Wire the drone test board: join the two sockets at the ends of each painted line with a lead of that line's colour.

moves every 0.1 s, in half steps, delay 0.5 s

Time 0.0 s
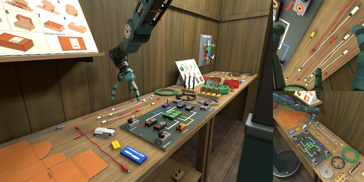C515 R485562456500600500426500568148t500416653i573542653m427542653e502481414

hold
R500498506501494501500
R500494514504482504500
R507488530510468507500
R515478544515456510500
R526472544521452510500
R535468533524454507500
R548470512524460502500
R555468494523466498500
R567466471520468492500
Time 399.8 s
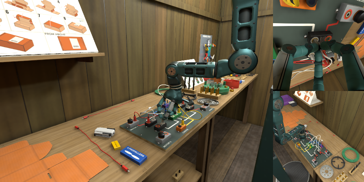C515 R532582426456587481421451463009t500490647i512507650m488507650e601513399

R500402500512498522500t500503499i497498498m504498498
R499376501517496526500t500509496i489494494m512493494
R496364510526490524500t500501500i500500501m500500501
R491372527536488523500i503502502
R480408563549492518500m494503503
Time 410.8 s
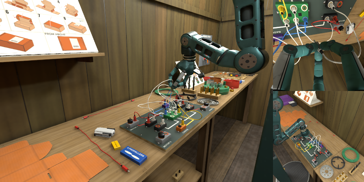C515 R548549446448585504417451473006t500491649i511506650m490506650e603512390

R501560501i463483467m538482464
R500530500i463483467m538482464
Ri463483467m538482464
R500500500i463484467m538482464
Ri463484467m538482464
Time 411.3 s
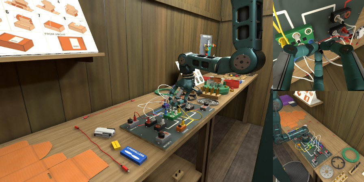C515 R548573445449586495414449493006t500491649i511506650m490506650e600512392

Ri463484467m538482464
R500502500503502500500i463484467m538482464
R501506499504502501500i463484467m538482464
R501508499504502504500i463484467m538482464
R501508499i463484467m538482464
R500508500i463484467m538482464
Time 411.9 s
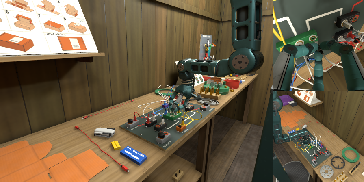C515 R548579445450586495414449493006t500491649i511506650m490506650e600512393

R500508500i463484467m538482464
R499506501t500520487i463484467m538482464
Rt500525482i466480469m535480467
hold
hold
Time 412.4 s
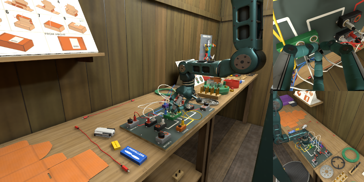C515 R549581445448585498415448493006t500491649i511506650m490506650e601512391

R497506500
R497510500
R497512500
R499514501
R499514501
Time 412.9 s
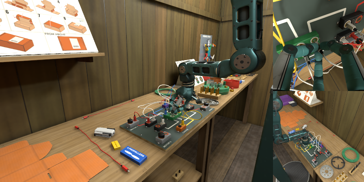C515 R548582445448585498415448493006t500491649i511506650m490506650e601512391

R497516500
R497518500
R494518500
R494520500
R492524500
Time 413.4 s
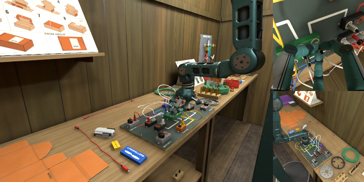C515 R548583445448585498415448493006t500491648i511506650m490506650e600512392

R492524500
hold
Rt500522485
hold
R492520500
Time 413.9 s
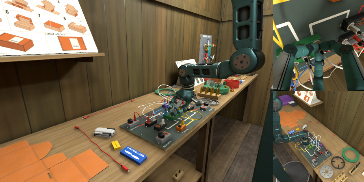C515 R548585445448585498415448493005t500492648i511506650m490506650e600512392

R496512502
R500504500
R500500500
R501498501i466480470m535480468
Rt500515491i474485480m527485479
Rt500499500i492495495m508495494
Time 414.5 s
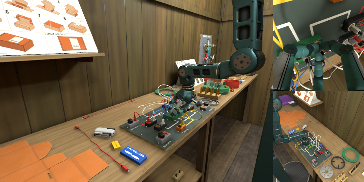C515 R548585445448585498415448493005t500493647i511506650m490506650e600512392

Rt500488504i506503501m493504501
Rt500486504i508505502m491505501
Rt500487504i508505502m491505502
Ri505503502m495503502
R501502499t500490504i501501501m499501501
